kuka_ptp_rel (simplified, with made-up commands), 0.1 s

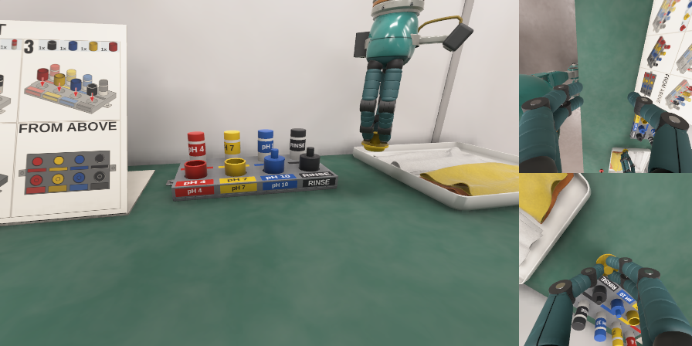R joints 90 71 -57 98 -88 96 92, 518 -270 931, -1 -1 -100, -71 70 0, 2, tips 0 -10 146, 12 9 147, -12 10 146. L joints 129 87 -66 114 -55 110 64, 369 249 1152, 0 1 -100, 100 -1 0, 64, tips 0 41 145, 12 -40 147, -12 -40 147. Torso joints 425. Base. Head -12 20. Camera 193 -19 998, 92 -20 -34, -21 -98 0

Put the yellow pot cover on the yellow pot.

R: PTP_REL {A1 1.25, A2 -2.84, A3 -0.69, A4 -1.96, A5 -0.61, A6 0.29, A7 0.92}
R: GRIP(0.0)
L: GRIP(64.9)
